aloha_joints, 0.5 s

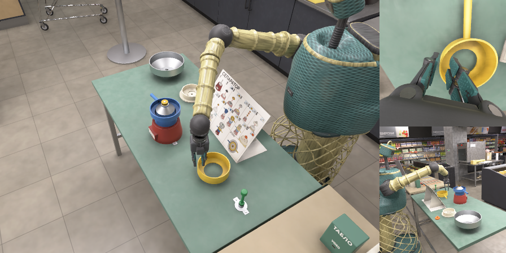R joints 109 -5 63 76 -62 -68 -14, 743 274 95, 0 1 -100, -100 10 0, 26. Torso joints 542. Base. Camera 939 1122 1192, -12 -69 -71, -98 17 0
[1.908, -0.086, 1.096, 1.321, -1.084, -1.196, -0.241, 0.23, 0.542, 0.000, 0.000, 0.000]

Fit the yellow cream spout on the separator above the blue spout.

[1.861, -0.100, 1.066, 1.311, -1.114, -1.155, -0.235, 0.23, 0.541, 0.000, 0.000, 0.000]
